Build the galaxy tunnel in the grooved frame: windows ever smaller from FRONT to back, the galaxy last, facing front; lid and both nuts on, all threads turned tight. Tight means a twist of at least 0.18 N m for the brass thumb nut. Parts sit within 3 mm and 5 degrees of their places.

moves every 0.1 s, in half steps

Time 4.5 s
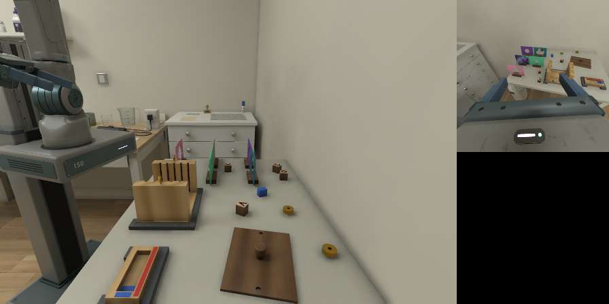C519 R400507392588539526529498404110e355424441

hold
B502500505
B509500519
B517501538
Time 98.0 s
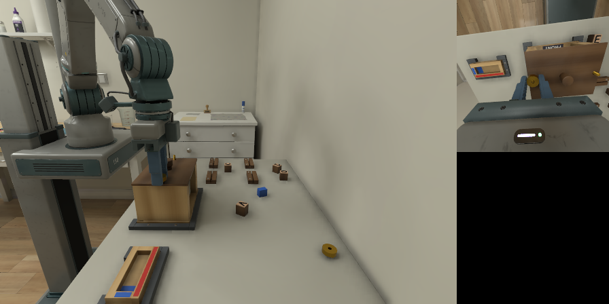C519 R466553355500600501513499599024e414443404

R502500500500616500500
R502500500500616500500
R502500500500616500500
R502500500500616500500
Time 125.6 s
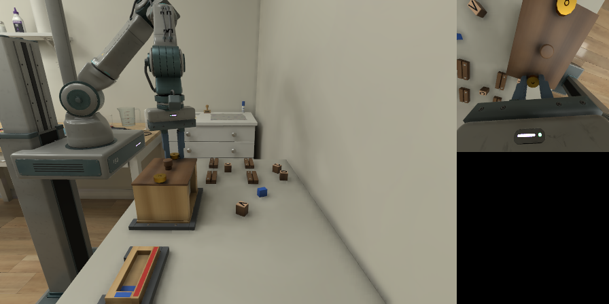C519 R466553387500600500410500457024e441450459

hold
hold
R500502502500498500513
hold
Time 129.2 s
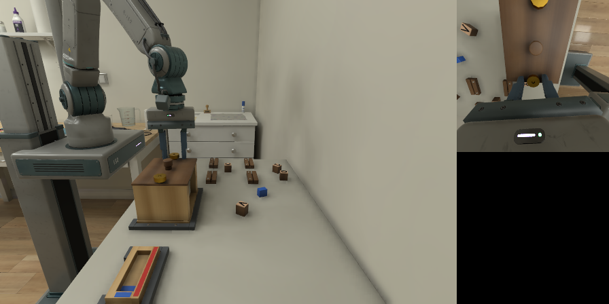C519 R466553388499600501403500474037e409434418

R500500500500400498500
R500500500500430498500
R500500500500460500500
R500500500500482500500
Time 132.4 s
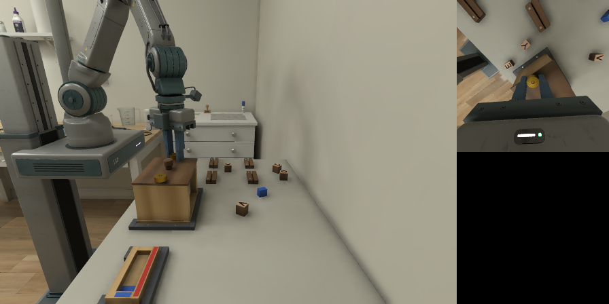C519 R466553388500600501581501441024e426438441

R500502498500612502500
R500502498500612502500
R500502498500612502500
R500500498500612502500
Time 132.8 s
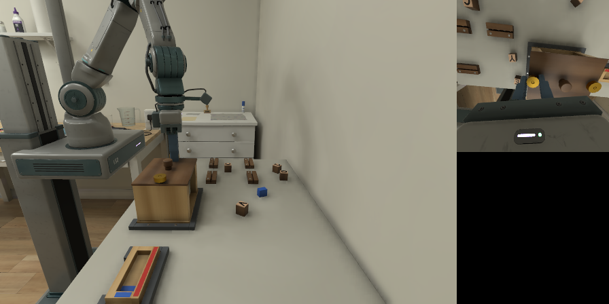C519 R466553387500600500509500400024e431441448

R502500500500610502500
R502500500500610502500
R500500500500612502500
R500502500500612502500e541542543
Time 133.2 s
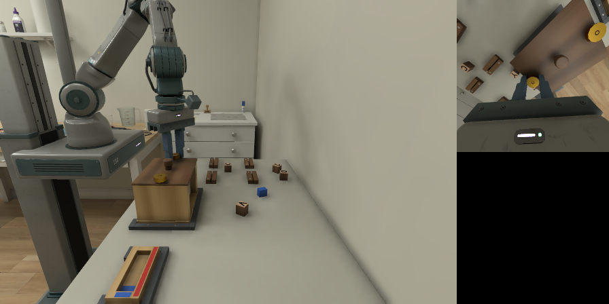C519 R467553387499600501432500426024e438447456

R500502500500590502500e546550547
R502500500500546502500
hold
hold
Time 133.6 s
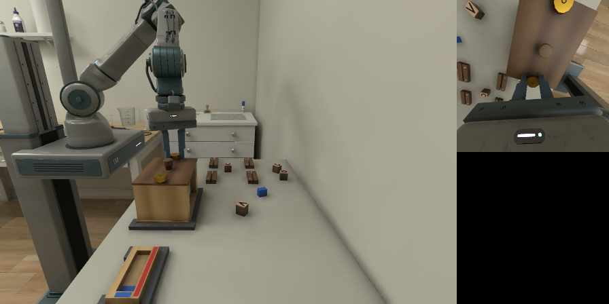C519 R467553387499600501408499460024e444454462

R500502500500500500513
hold
hold
hold
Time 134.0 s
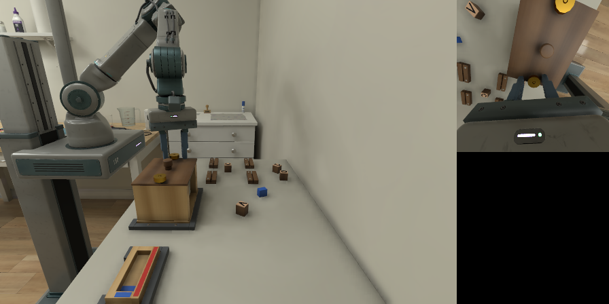C519 R467553387499600500408499460037e444454462

R500500500500494500500
R500500500500456498500
R500500500500410498500
R499498498500388498500
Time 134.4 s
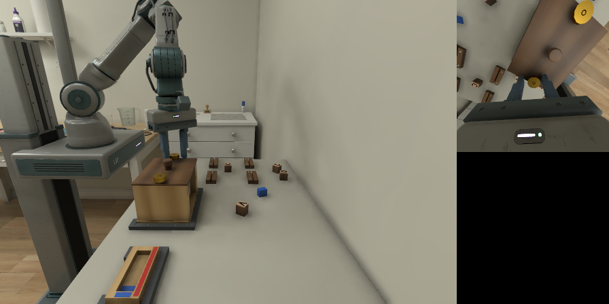C519 R467553387500600501427500432037e441450459

R500498498500382498500
R502500500500382498500
R500500500500384498500
R500498502500384498500
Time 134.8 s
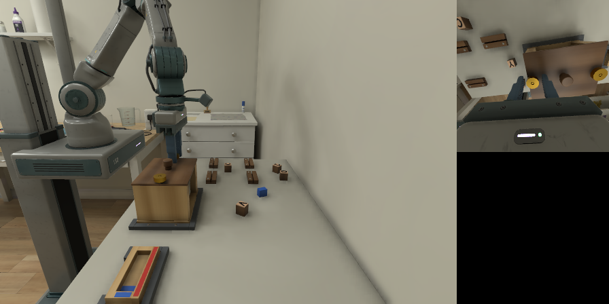C519 R467553387500600501506501400037e433443450

R500498502500382498500
R500500500499382498500
R500500500500384500500
R500500502500384500500
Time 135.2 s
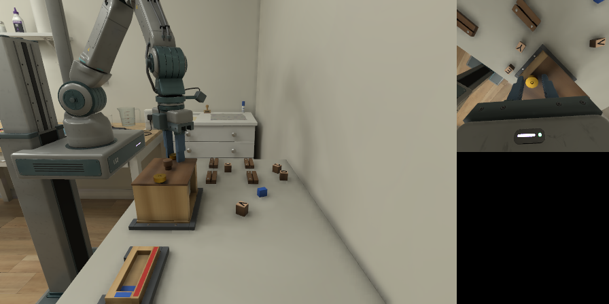C519 R467553387500600500581501441037e427439443

R500500500500382498500
R500498500500382498500
R500498500500384500500
R500500500500384500500
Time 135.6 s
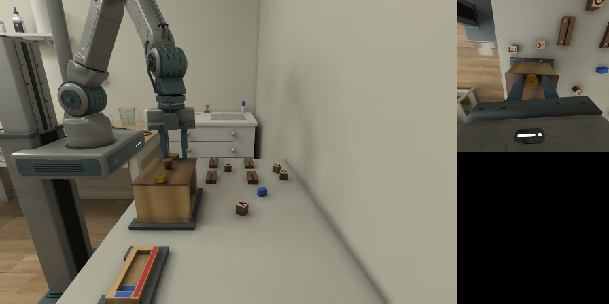C519 R467553387500600500597500525037e422436436

R500500500500384500500
R500500500500384498500
R500500500500382498500
R498500500500382500500
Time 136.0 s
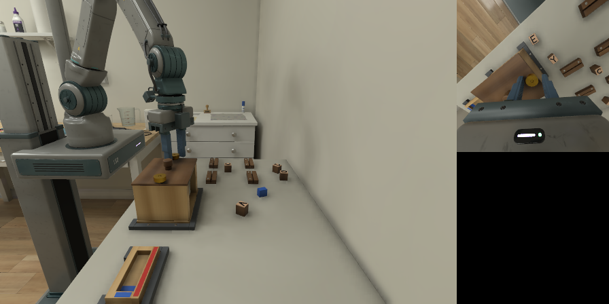C519 R467553388500600501542499591037e418435431

R498500500500384500500
R500500500500384500500
R500500500500382500500e489500485
R500500500500382500500
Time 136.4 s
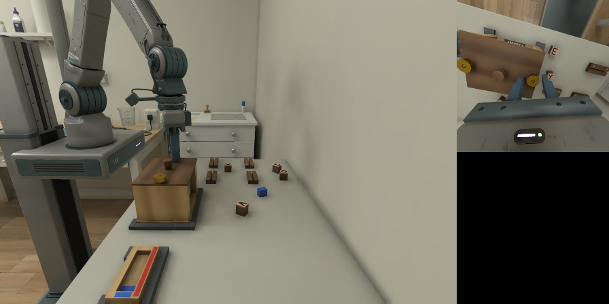C519 R466553387499600501457499590037e415435427

R500500500500384498500
R498500500500384498500
R498500500500386500500
R500500500500412500500
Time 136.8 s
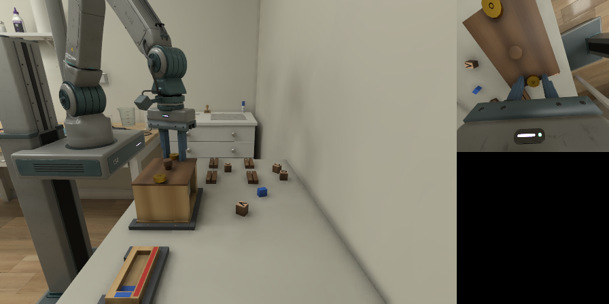C519 R466553388500600501403499525037e412434423

R500500500500444500500
R500500500500472500500
R500500502500492500463
R500500500
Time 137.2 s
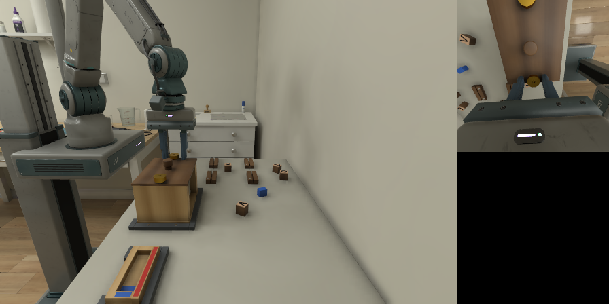C519 R466553388500600501400500498033e411434421

hold
hold
R502498499500506500500
R502498499500544500500
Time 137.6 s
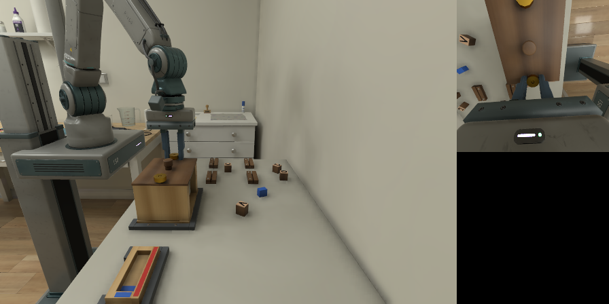C519 R466554388500600501400500500024e411434421

R502500500500590500500
R502500500500614500500
R502500500500620500500
R502498500500620502500
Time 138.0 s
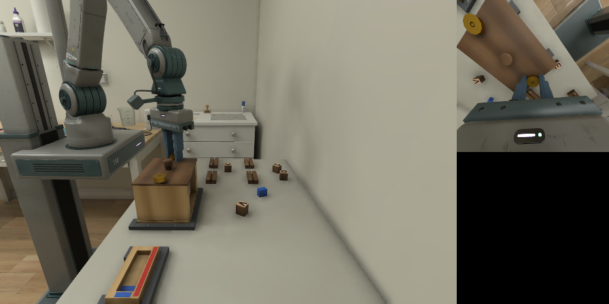C519 R466554388500600501427500569024e413434425

R502498500501620502500
R502500500502618500500
R502500500500618500500e520502526
R502500500500618502500
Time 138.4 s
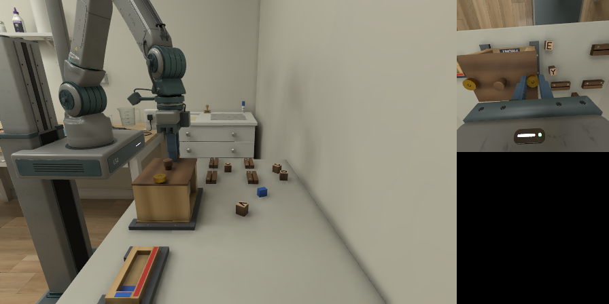C519 R466554387500600501497499600024e417435430

R504498501501618502500
R502500500500618500500
R502500500500618500500
R502500500500618500500
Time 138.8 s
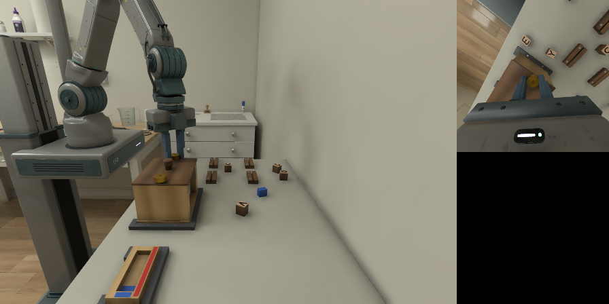C519 R466553387500600501582500557024e421436435

R504500501500618500500
R504500501500618500500
R504500501500618500500
R504500501500618500500e527514534
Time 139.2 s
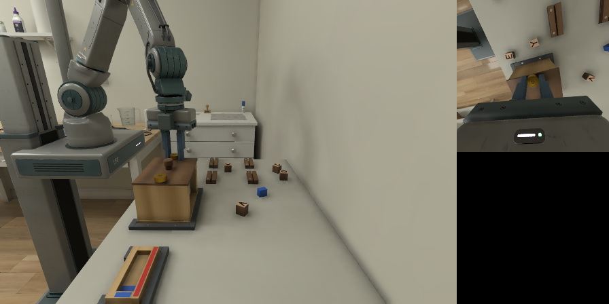C519 R466553387499600500596501472024e425437440

R502500500500618500500
R502500500500618500500
R502502500500618500500
R502502500500618502500
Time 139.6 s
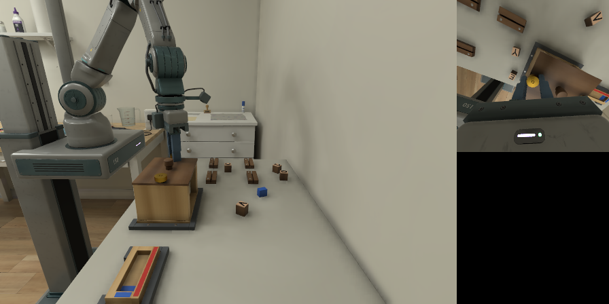C519 R466553387500600500539500408024e430441448

R502502500500616502500
R502502500502602500500
R502502499502588500500
R502500499500572500500
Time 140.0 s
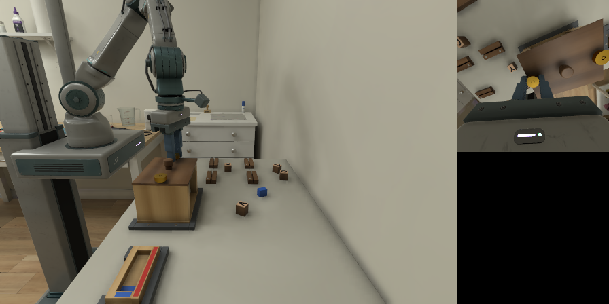C519 R466553387499600500465500406024e437446454

R502500499500558500500
R500500498500536500500
R500500500500516500500
R500500500
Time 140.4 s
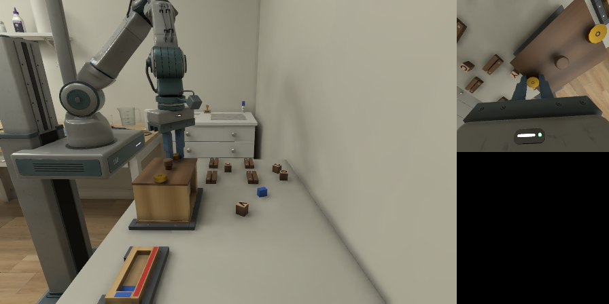C519 R467553387500600500441500419025e439448457

hold
hold
hold
R501500502
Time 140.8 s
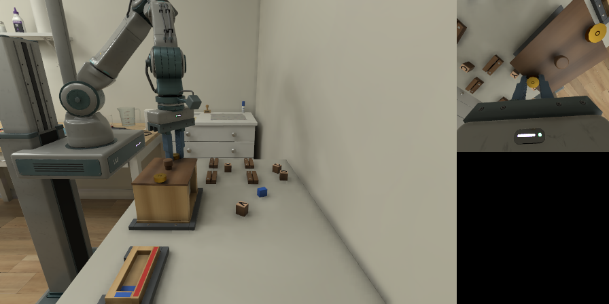C519 R467553387500600500441500420024e439448457

hold
hold
hold
R501500502500502500512
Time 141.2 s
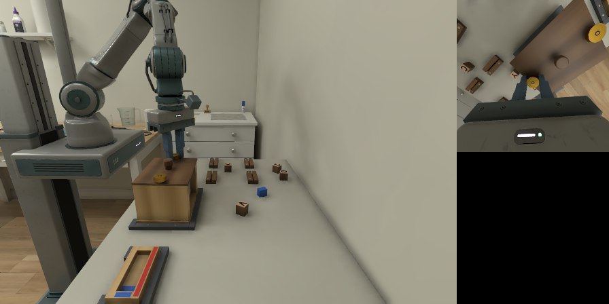C519 R467553387500600500441500420024e439448457

hold
hold
hold
hold
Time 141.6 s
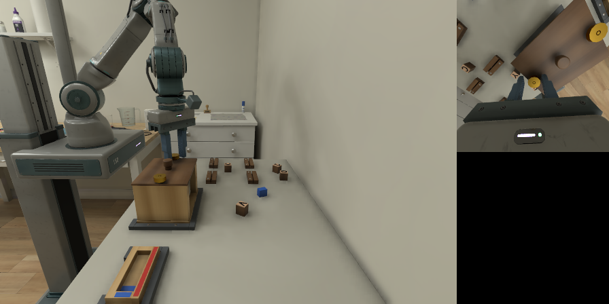C519 R467553387500600500440500420036e439448457

hold
hold
hold
R500488500e499502506
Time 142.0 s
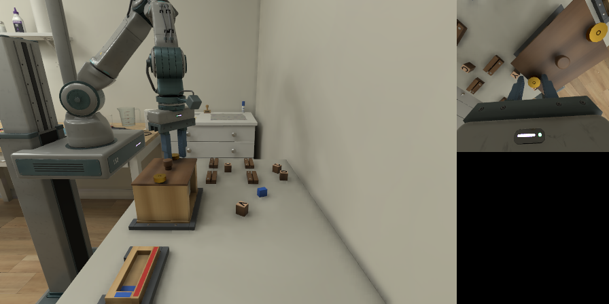C519 R467553387500600500440500420036e439448457

R500472500500498500523
R495454503500488500500
R488438505500476500500
R481430512500462500500
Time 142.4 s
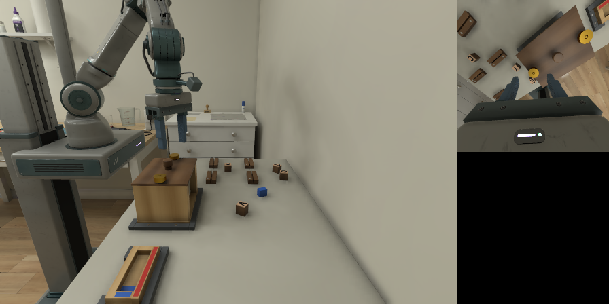C519 R465542388500600500451500413059e433444459

R473428518500452500500
R466434520500450500500
R464442522502456500500
R470460519501472502500
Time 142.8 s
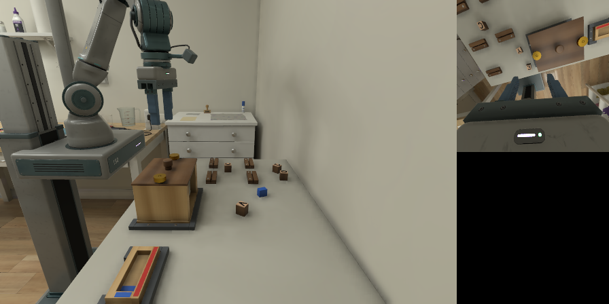C519 R459529392500600500480500402059e415433459

R480476514500488502500
R492488506500496500500
R498496501
hold
